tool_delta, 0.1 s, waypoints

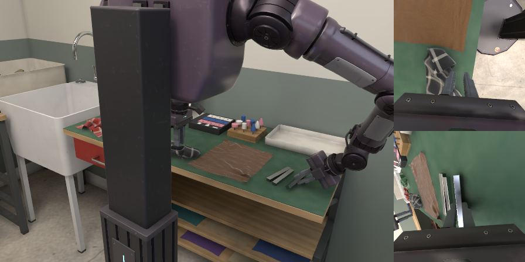R 367 563 954, -56 67 48, 51 74 -44, 12. L -55 503 1110, 0 100 1, -54 1 -84, 18. Base. Camera 1404, 1 38 92, 100 -2 0

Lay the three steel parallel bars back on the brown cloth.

R500500499500500500510 L500500500500500500500 B500499500
